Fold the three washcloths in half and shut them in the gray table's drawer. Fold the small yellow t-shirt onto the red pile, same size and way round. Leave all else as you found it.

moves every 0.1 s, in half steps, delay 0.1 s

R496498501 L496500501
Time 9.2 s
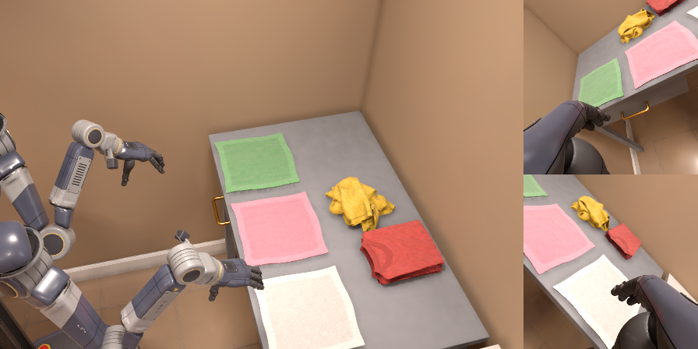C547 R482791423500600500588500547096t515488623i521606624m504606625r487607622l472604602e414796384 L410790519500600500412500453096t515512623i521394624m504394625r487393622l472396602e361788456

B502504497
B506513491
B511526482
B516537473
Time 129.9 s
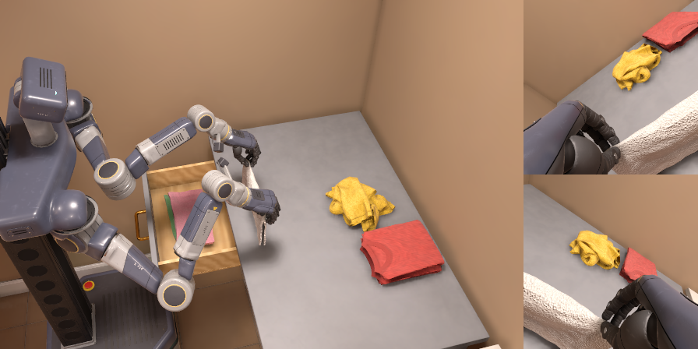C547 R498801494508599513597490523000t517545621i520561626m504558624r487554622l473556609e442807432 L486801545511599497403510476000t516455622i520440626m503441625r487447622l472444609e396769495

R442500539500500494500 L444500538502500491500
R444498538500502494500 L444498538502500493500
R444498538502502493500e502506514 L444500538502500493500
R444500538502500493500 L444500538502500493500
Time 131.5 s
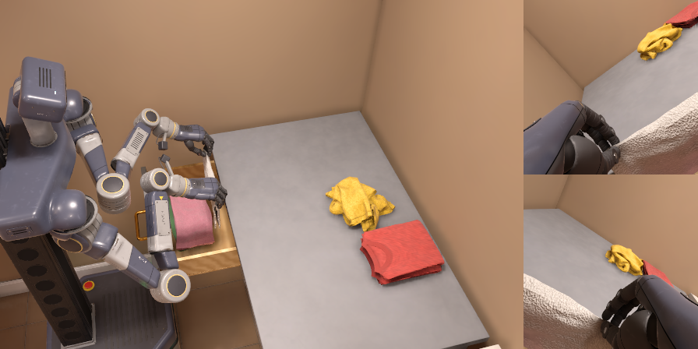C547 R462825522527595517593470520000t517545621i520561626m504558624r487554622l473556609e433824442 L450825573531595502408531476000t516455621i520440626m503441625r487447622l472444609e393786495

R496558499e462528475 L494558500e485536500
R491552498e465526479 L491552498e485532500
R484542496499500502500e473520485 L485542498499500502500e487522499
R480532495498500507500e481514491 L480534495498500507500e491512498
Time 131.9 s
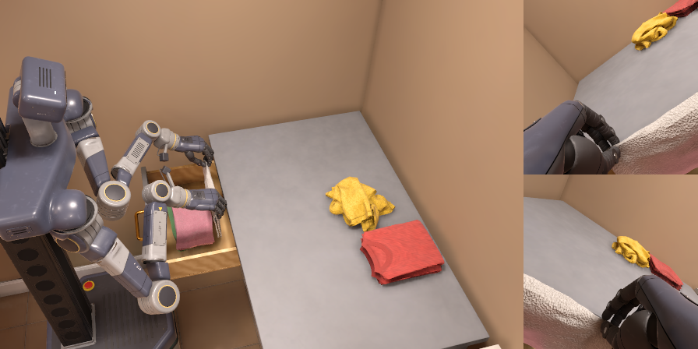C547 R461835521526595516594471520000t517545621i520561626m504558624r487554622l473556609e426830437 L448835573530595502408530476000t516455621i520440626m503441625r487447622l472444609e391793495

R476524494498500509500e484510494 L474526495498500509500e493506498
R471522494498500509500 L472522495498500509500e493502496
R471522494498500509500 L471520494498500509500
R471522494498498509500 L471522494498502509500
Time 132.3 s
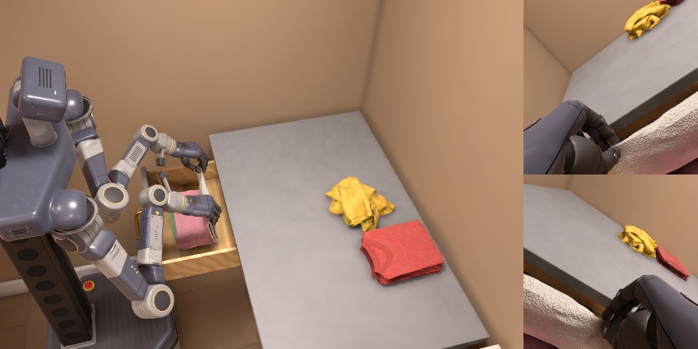C547 R455841520520597515595477520000t517545621i520561626m504558624r487554622l473556609e422832436 L443841571524597500406523476000t516455622i520440626m503441625r487447622l472444609e388794494

R469522494496498509500 L469524494498502509500
R469524494496500509500 L469524494498500509500
R471526494496500509500 L469524494496500509500
R471524494498498509500 L469526494496500509500
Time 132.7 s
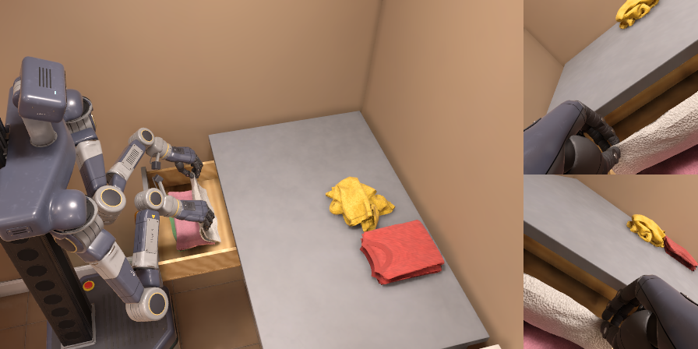C547 R449846518513598513596484521000t517545621i520561626m504558624r487554622l473556609e417835435 L436846570517598498404516476000t516455622i520440626m503441625r487447622l472444609e386795493

R469524494498498509500 L471526494498500509500
R469526494498500509500e487504489 L471524494498500509500l500501500
R471526494496500509500 L469526494498500509500
R471526494496498509500 L469526494499502511500e496502501
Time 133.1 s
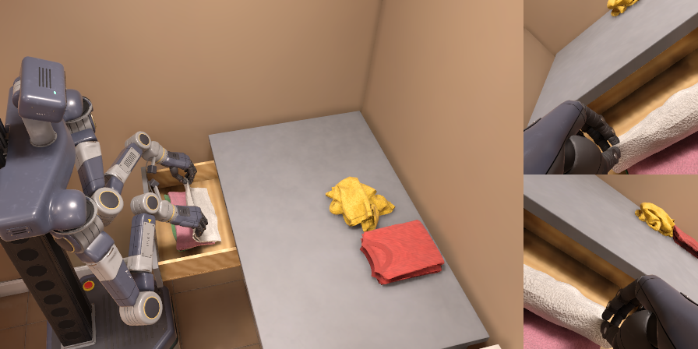C547 R442852517506599512597491522000t517545621i520561626m504558624r487554622l473556609e414836433 L430852568511599497403510476000t516455622i520440626m503441625r487447622l472445609e383797493

R471526494498498509500 L472524495498502509500
R473524493498498507500 L474524495496500509500
R476522494498500507500 L476524494496500509500
R478520496498500509500 L478522496498500509500
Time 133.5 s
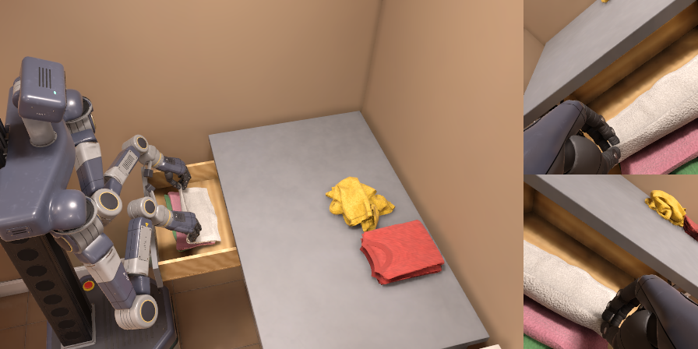C547 R436857515500599511597497523000t517545621i520561626m504558624r487554622l473556609e411837430 L424858567504600495403502477000t516455622i520440626m503441625r487447622l472445609e383797492

R478518496498500509500 L478518496500500506500
R480518495498498507500 L478518496498500507500
R480518495498498507500 L481518497498500507500
R482516497498500507500 L482518497498500507500
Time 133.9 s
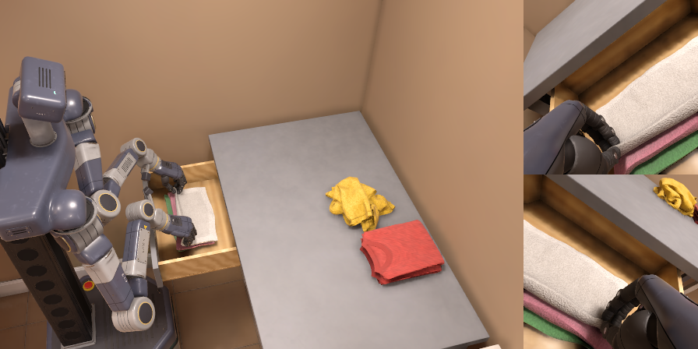C547 R432862514495599510597503524000t517545622i520561626m504558624r487554622l473556609e409837429 L419862566498600494403497477000t516455622i520440626m503441625r487447622l472445609e381798492

R487510499 L489510497
hold
hold
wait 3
R499500498 L500500500
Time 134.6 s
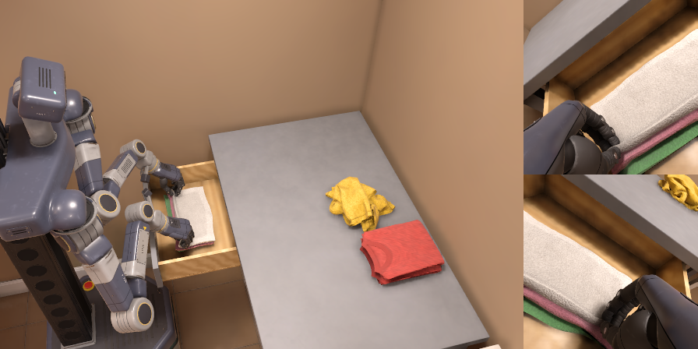C547 R430863514493599509597505524000t517544622i520561626m504558624r487554622l473556609e409837429 L418863565497600493403495477000t516455622i520440626m503441625r487447622l472445609e381798492

L499500498
R500500500
L498500501
hold
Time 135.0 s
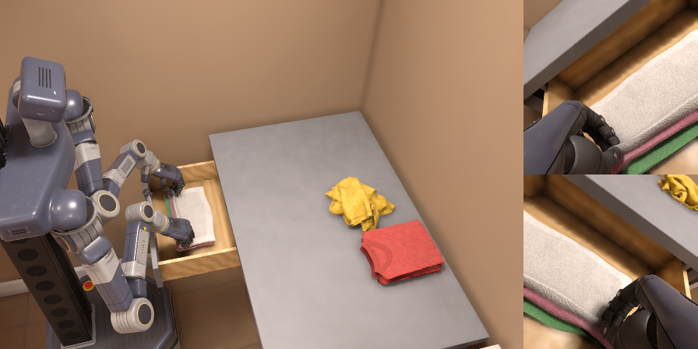C547 R431863514493599509597505524000t517544622i520561626m504558624r487554622l473556609e409837428 L418863565497600493403495477000t516455622i520440626m503441625r487447622l472445609e381798492

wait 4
Rt501515494i500485495m500495499r500501500l500501500 Lt501485493i500514495m501507497r500499500l500498500
Rt499499500i500495498m500501500r500506500l500506500 Lt500501500i501505498m501501499r500494500l500494500
Rt498488503i500501500m500504501r500508500l499509500 Lt499512502i501499499m501497500r501493499l500494500
Rt498486502m500505500r500508500l500507500 Lt498514503i500498500r500492499l500493500
Rt498486502i500503500l500504500 Lt498514502i500497500m500497500r500495500l500495500
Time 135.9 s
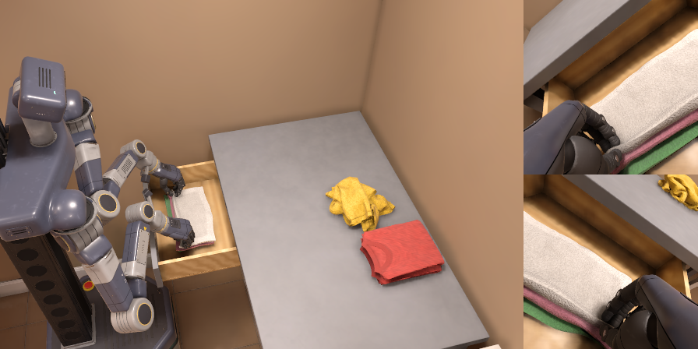C547 R431863514493599509597505524010t515536624i521561625m504561625r487561622l472563609e409837428 L418863565497600493403495477009t516464623i521440625m504439625r488440621l472439609e381798492

Rt499494501m500502500r500502500 Lt499507501
Rt500499500i500501500 Lt500501500i500499500
Rt500498500i500504500m500504500r500504500l500504500 Lt500503500i500496500m500496500r500496500l500495500
Lr500496500
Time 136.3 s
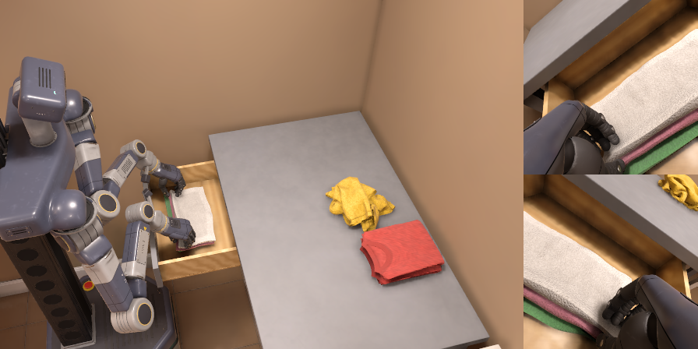C547 R431863514493599509597505524019t515530624i521563625m504563625r487564622l472565609e409837428 L418863565497600493403495477018t515470624i521437625m504437625r487437622l472435609e381798492

Lt500503500
hold
Rt500496500i500504500m500504500r500504500l500504500 Lt501504500i500496500m500496500r500496500l500496500
Ri500504500l500505500 Li500496500m500496500r500496500
Rl500504500 Lr500496500
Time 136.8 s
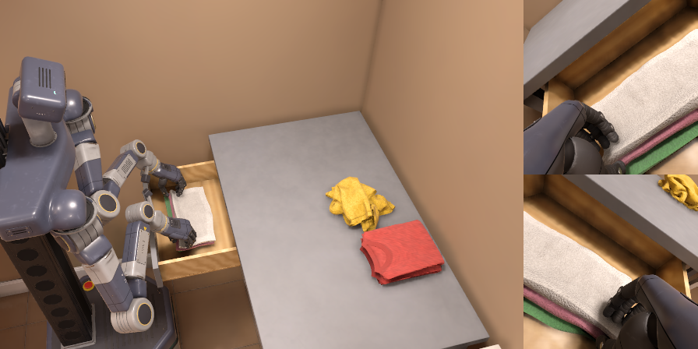C547 R431863514493599509597505524027t515526624i521568625m504568625r487569622l472570609e409837428 L418863565497600493403495477027t515474624i521432625m504432625r487432622l472429609e381798492

hold
hold
Le490512501
Le473526501
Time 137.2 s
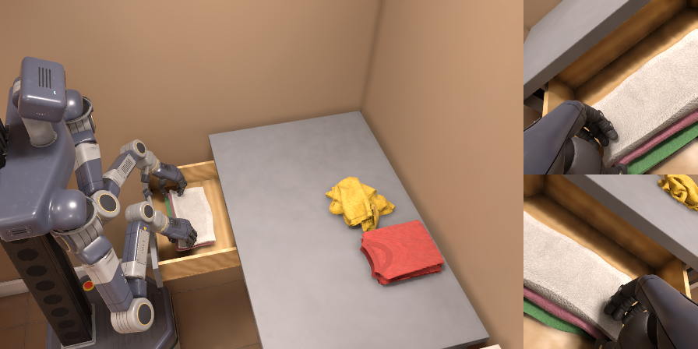C547 R431863514493599509597505524031t514524624i521570625m504570625r487571622l472573609e409837428 L418863565496600493403495477031t515476624i521430625m504430625r487429622l473427609e380799492

R498498501 Le466534503
R500486500 L500486500
R502470501 L502470501
R505460503 L505460503
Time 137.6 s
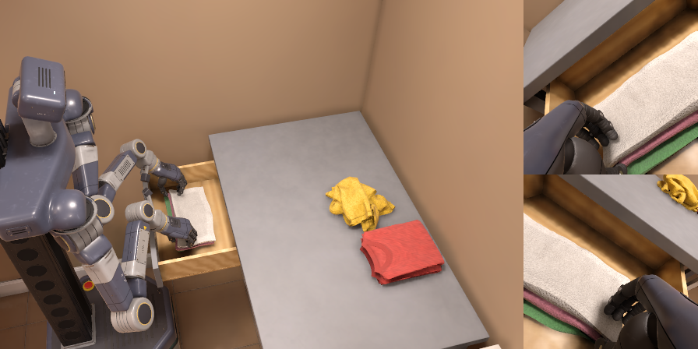C547 R431860514493599509597505524031t514524624i521570625m504570625r487571622l472573609e409837430 L419860565497600493403495477031t515476624i521430625m504430625r487429622l473427609e376803492

R504458501 L505458503
R505454495501496496500 L514450504
R506450486501492489500 L524438506501500498500
R507448479502490485500 L529432508e524506512
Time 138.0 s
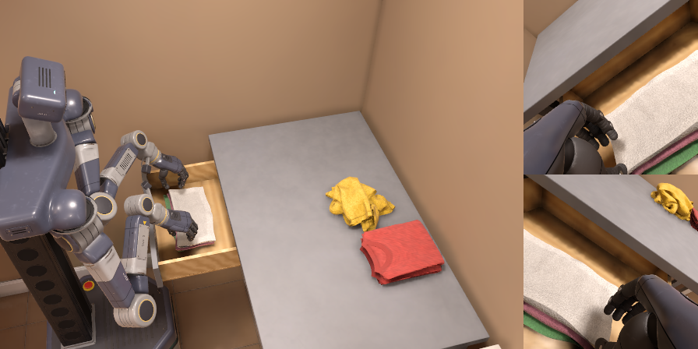C547 R433850512496599509596501527031t514524624i521570625m504570625r487571622l472573609e411837432 L422849566497600494403496477031t515476624i521430625m504430625r487429622l473427609e380800492

R507448479502490485500 L531430508501500496500e520528521
R507450479502490485500 L531432508e524534527
R507450479502490485500 L531432508499500496500e535522528
R509448479502490485500 L531432506501500496500e541502526
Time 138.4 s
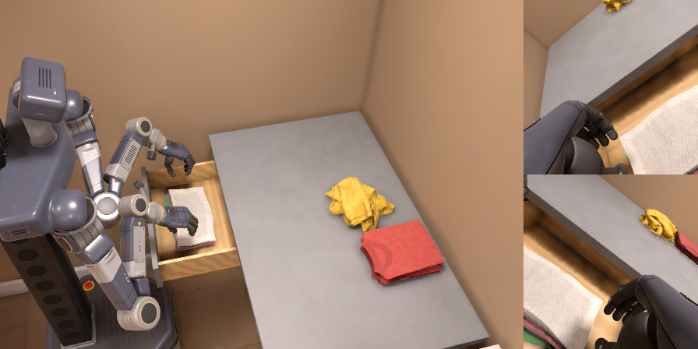C547 R435839508507599511593490534031t514524624i521570625m504570625r487571622l472573609e414834427 L430834567499600494403498476031t515476624i521430625m504430625r487429622l473427609e386805498

R507450479503490487500 L531434506501500496500e544494523
R504466484502494491500 L522452504e534494518
R500486494501498496500 L507480504e517494508
R498496501
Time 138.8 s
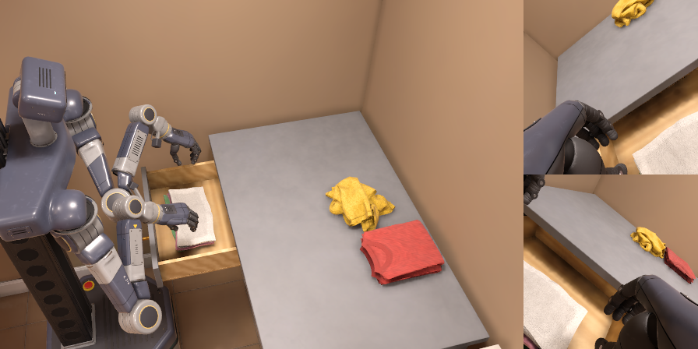C547 R437832504513598513591483538031t514524624i521570625m504570625r487571622l472573609e416831424 L435824568501600495403500476031t515476624i521430625m504430625r487429622l473427609e393804501

hold
L498500501
Le500512506
Le497526513
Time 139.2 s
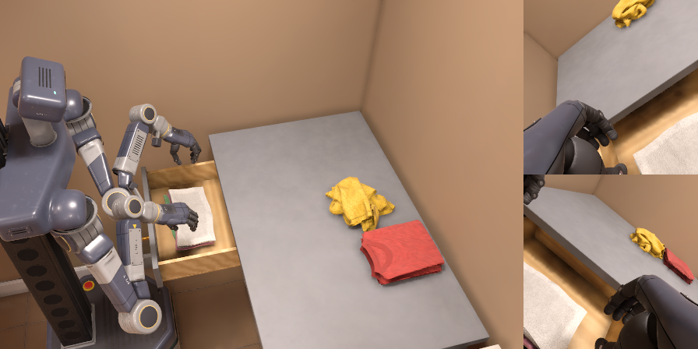C547 R437832505513598513591483538031t514524624i521570625m504570625r487571622l472573609e416831425 L434824568501600495403500476031t515476624i521430625m504430625r487429622l473427609e393805501

hold
hold
hold
hold
B492499499
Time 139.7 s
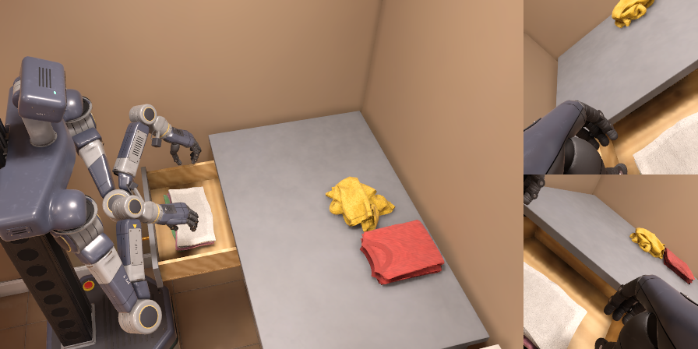C547 R437832505513598513591483538031t514524624i521570625m504570625r487571622l472573609e416831425 L434824568501600495403500476031t515476624i521430625m504430625r487429622l473427609e392807503

B478500499
B462500498
B452500497
B447500497
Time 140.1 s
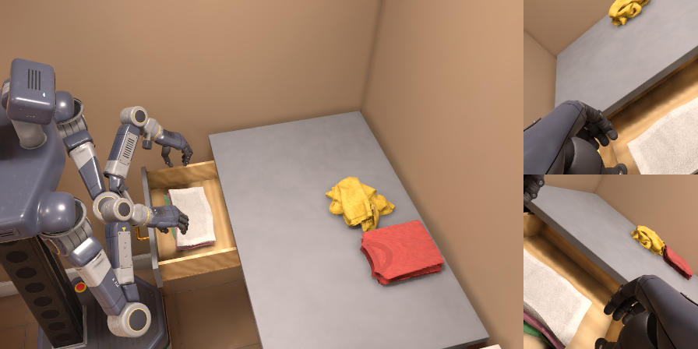C547 R419831499514598513591482537031t514524624i521570625m504570625r487571622l472573609e401831421 L418824563501600495403500477031t515476624i521430625m504430625r487429622l473427609e378807498

B450501498
B460501498
B475500499
hold
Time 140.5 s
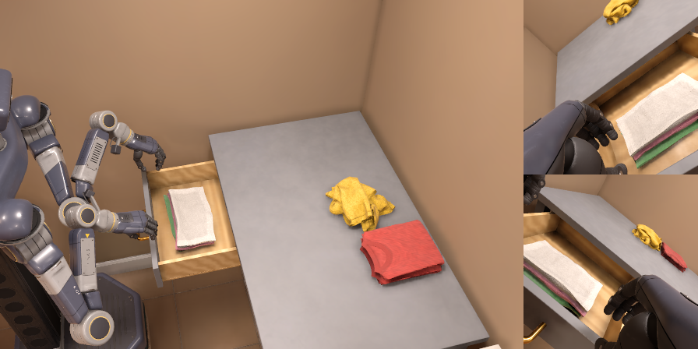C547 R404831496514598513591482537031t514524624i521570625m504570625r487571622l472573609e383831416 L403824559502600495403500478031t515476624i521430625m504430625r487429622l473427609e361807494

hold
hold
hold
hold
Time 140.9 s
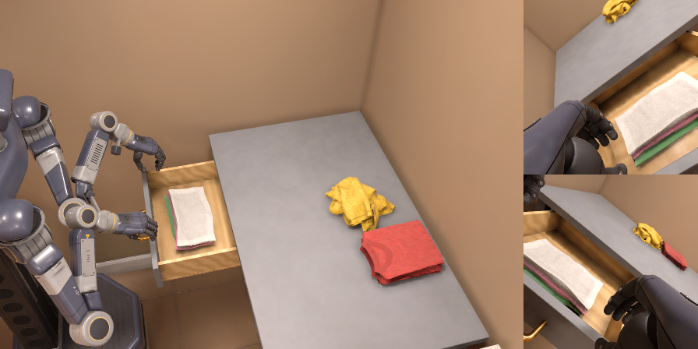C547 R407832496513598513591483537031t514524624i521570625m504570625r487571622l472573609e384831416 L405825560501600494403499478031t515476624i521430625m504430625r487429622l473427609e361807494

hold
hold
hold
hold
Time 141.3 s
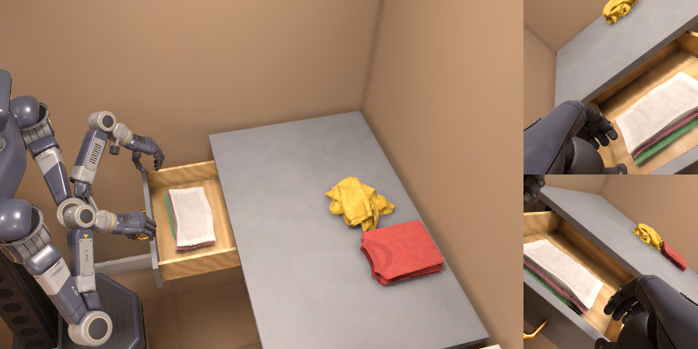C547 R406832496513598513591483537031t514524624i521570625m504570625r487571622l472573609e384831416 L404824559501600495403500478031t515476624i521430625m504430625r487429622l473427609e361807494

hold
hold
Le499518511
Le497534519
Rt501501500r500499500l500499500 Le496538524
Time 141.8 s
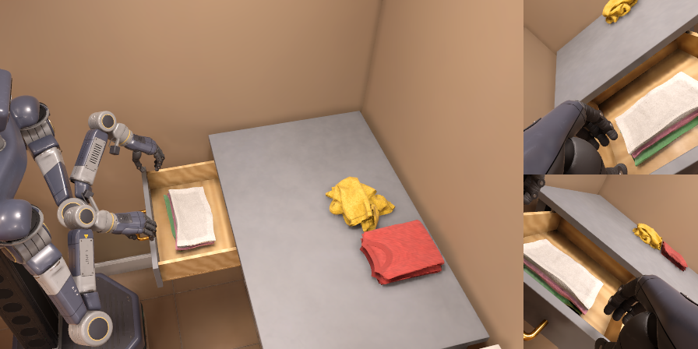C547 R406832496513598513591483537031t514524624i521570625m504570625r487571622l472573609e384831416 L404824560501600495403500478031t515476624i521430625m504430625r487429622l473427609e361811496

R488514501499504496500t501502500r500496500l500496500 L508494506
R473538501497510488500t501511498i500495499m500498500 L521484517e530504527
R471538502498510486500t500502500i500499500m500500501 L522482519e532510535
R484518502t501512497i500494499m500497499 Le514524534
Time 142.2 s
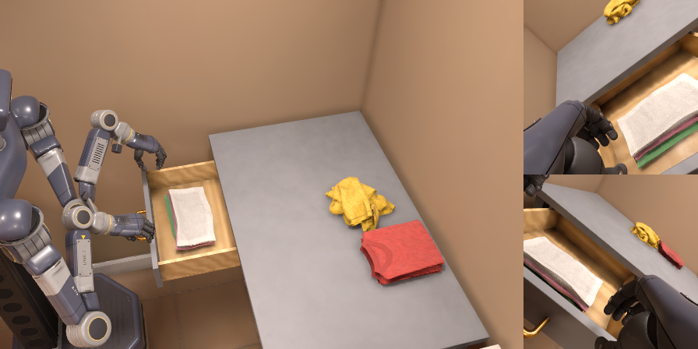C547 R402837496519598511592478533024t515529624i521568625m504569625r487567622l472569609e382831414 L407822562501600495403500478031t515476624i521430625m504430625r487429622l473427609e365814502

Rt500497501i500499501m500497500 L501498502e499532527
R492508500498502499500t500503500i500498500m500498500r500497500l500497500 L503496503e501526527
R482532501498508492500t499495502i500501501m500500501r500499500l500499500 L516488512
R476554503498510486500t499501501i500495500m500496500r500495500l500495500 L531480521
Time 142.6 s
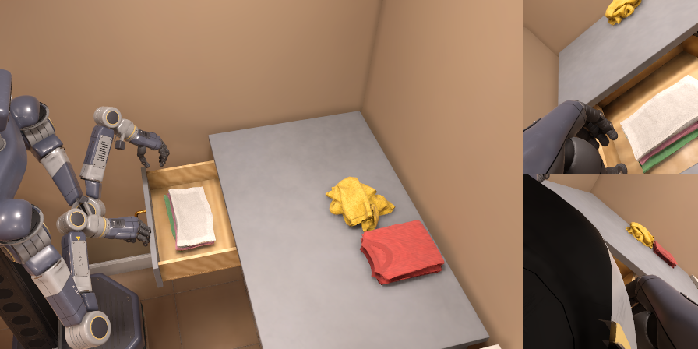C547 R401839496523597510592475531020t515531624i521566625m504567625r487565622l472568609e383830414 L409821563501600495403500478031t515476624i521430625m504430625r487429622l473427609e367818508

R480566502500506485500t500502500m500495500r500495500l500495500 L538478525e545458506
R485568500503502487500t500505500i500494500m500495500r500495500l500495500 L538478523e541450499
R494564500503500489500t500505500i500495500m500495500r500495500l500494500 L533478520e534460503
R502554501502500491500i500495500m500495500r500495500l500494500 L527482515
